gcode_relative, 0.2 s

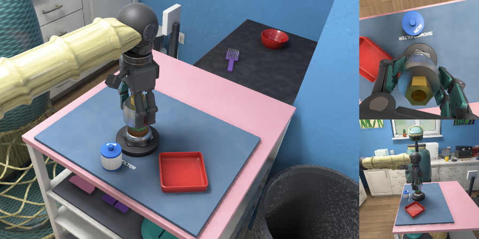R 639 -12 981, 0 0 -100, -90 45 0, 69. Camera 1024 -532 1531, -34 67 -66, 85 52 8

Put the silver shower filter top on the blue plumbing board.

G91 G1 X0.2 Y15.7 Z2.4 A0.0 B0.0 C-3.5 S59.9
